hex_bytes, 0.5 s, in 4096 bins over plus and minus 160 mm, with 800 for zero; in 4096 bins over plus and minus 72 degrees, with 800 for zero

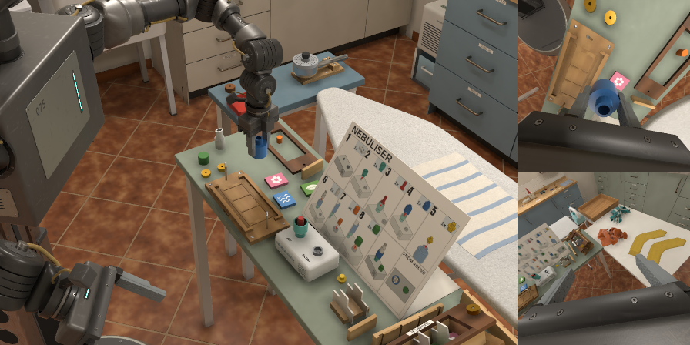R -161 743 532, 83 56 -1, -2 2 -100, 110. L -8 1058 1355, 0 100 0, 70 0 71, 45. Camera 1213, -1 65 76, 100 1 0

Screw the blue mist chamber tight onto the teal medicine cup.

8008008008008008000002AD5C88077FB80C61EAF7
